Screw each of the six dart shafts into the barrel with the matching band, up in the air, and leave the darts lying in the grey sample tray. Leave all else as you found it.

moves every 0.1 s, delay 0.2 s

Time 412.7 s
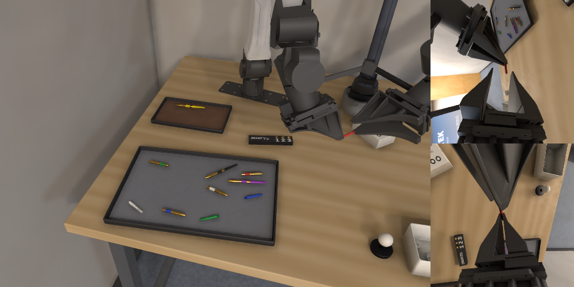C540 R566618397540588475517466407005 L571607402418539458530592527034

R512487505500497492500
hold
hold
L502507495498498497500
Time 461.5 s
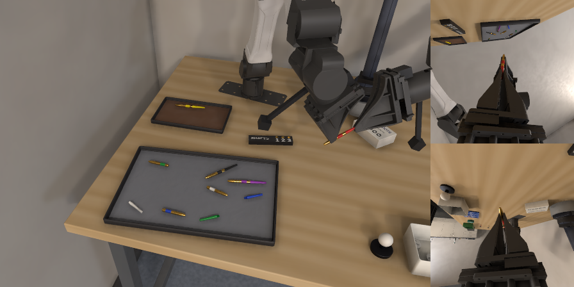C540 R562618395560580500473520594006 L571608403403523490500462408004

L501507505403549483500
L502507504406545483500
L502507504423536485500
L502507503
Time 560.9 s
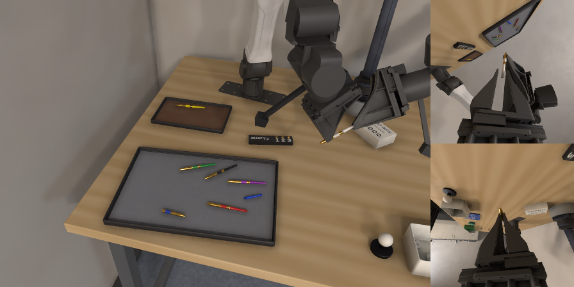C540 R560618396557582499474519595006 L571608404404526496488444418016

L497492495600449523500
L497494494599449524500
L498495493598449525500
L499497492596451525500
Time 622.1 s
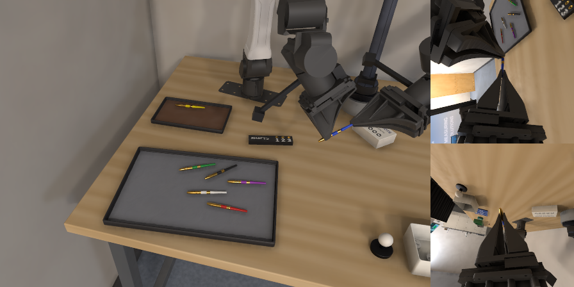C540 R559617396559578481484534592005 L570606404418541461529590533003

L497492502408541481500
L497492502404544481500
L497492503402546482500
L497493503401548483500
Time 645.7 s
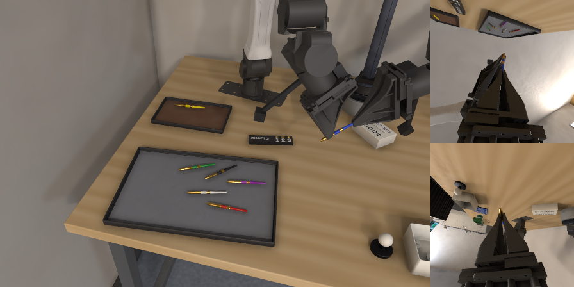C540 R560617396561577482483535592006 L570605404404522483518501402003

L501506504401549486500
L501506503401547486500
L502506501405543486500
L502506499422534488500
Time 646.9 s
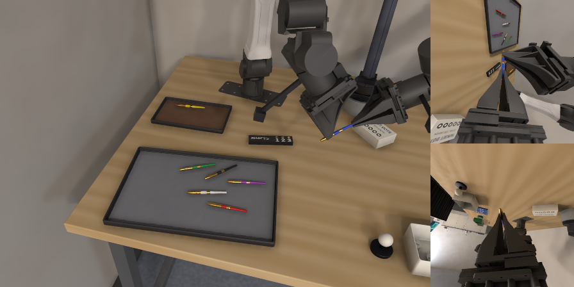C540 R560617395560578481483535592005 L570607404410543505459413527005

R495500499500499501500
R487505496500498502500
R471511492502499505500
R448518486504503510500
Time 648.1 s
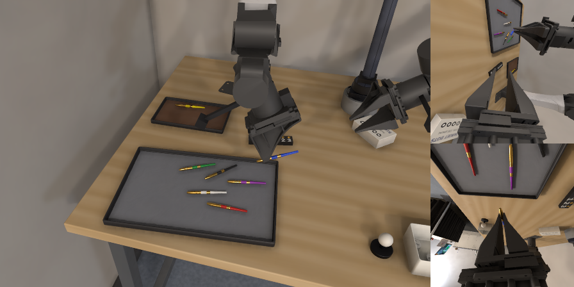C540 R524626387540590481494523597006 L570607404411545505458414529026

R402518517516510517500
R402521519516510515500
R404526517514510514500
R408534512510510513500
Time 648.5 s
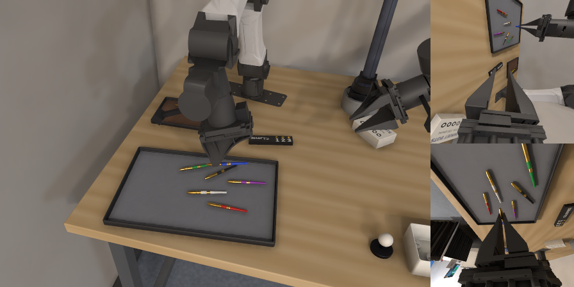C540 R498630388524596487504512599006 L570607404411545505458414529026

R426543509507508510500
R453551508505505505500
R478549507504502501500
R494540507504500499500
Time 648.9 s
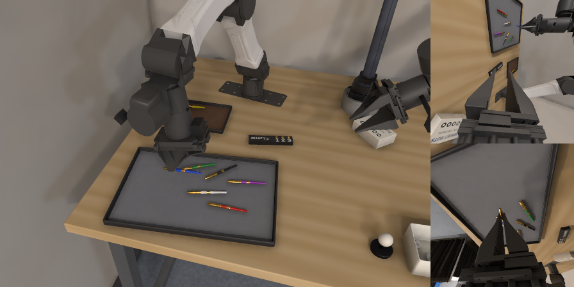C540 R477636391515599494513504599006 L570607404411545505458414529026

R503530509
R504521507504499498500
R503514504502499499513
hold
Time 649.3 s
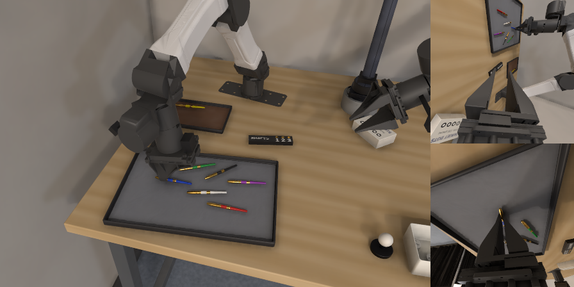C540 R472646394514599497516501599006 L570607404411545505458414529026

hold
hold
hold
hold
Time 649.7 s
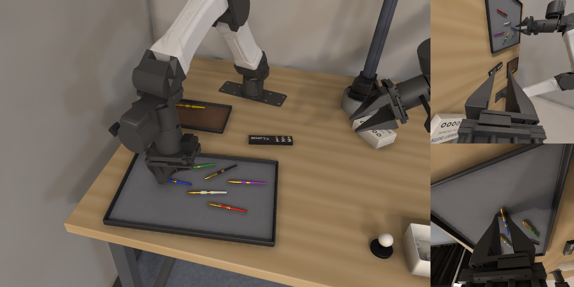C540 R472646393514599496516502599019 L570607404411545505458414529026

R504502506
R504489506504500498500
R505472509
R507453513504500498512
R510436515502499499500
R514425520499499500500
R520427530498500501500
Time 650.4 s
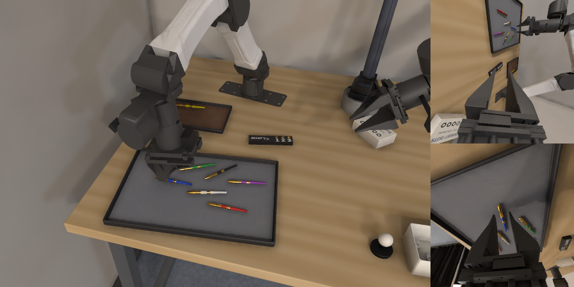C540 R473643394515599499516499599030 L570607404411545505458414529026

R523434536
R522451535498501501500
R521472533500501500500
hold
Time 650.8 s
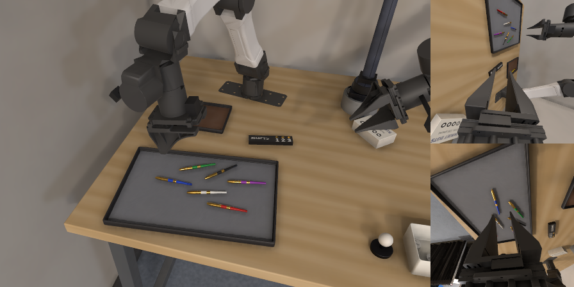C540 R475625399513599495515503599031 L570607404411545505458414529026

hold
R507499508
hold
hold
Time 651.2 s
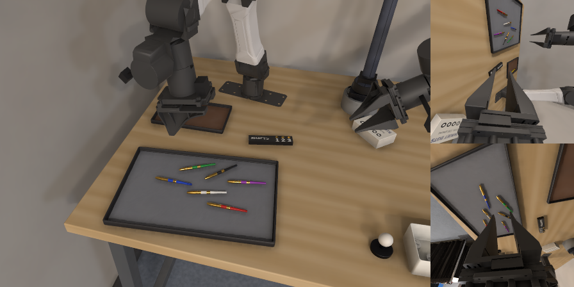C540 R479621406514599497516501599031 L570607404411545505458414529026

hold
hold
hold
hold
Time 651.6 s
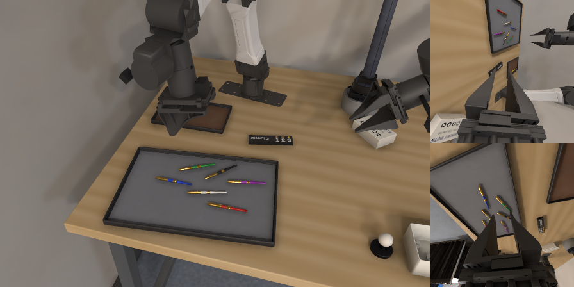C540 R479621406514599497516501599031 L570607404411545505458414529026

hold
hold
hold
hold
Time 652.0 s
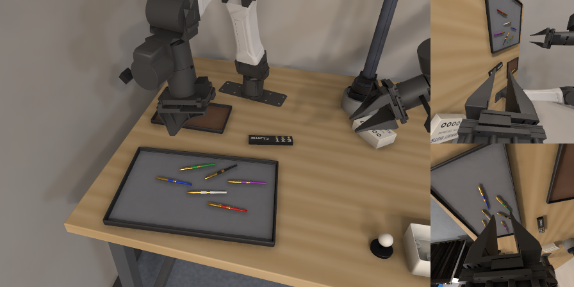C540 R479621406514599497516501599031 L570607404411545505458414529026

done
